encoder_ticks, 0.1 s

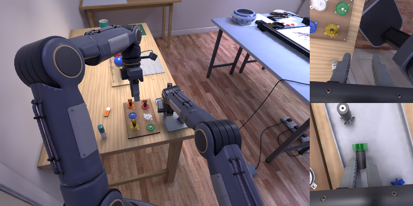R joints -40 88 -6 36 -16 49 16, 603 236 21, 30 18 -94, 51 -86 0, 15. L joints 11 26 2 75 -12 94 -49, 446 319 250, -29 -19 -94, -63 -70 34, 36. Torso joints 508. Camera 46 38 722, 62 30 -73, 44 -90 0
1598,3049,1975,2458,1868,2604,2229,15,2177,2344,2068,2902,1916,3118,1493,36,508

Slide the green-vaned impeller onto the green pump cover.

1607,2995,1998,2522,1875,2571,2193,0,2171,2375,2076,2859,1958,3130,1529,36,508
